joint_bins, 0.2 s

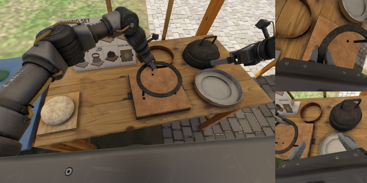R joints 91 83 -78 127 -63 -5 -71, 491 -416 245, 58 27 -77, 42 -91 0, 110. L joints 84 -4 -85 60 -66 5 -100, 582 -127 125, 1 -47 -88, -96 -26 13, 19. Torso joints 685. Base. Camera 120 -7 607, 53 -4 -85, -7 -100 0

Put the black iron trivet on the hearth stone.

128 128 128 128 128 128 128 255 126 124 125 120 131 130 124 0 128 128 128 128
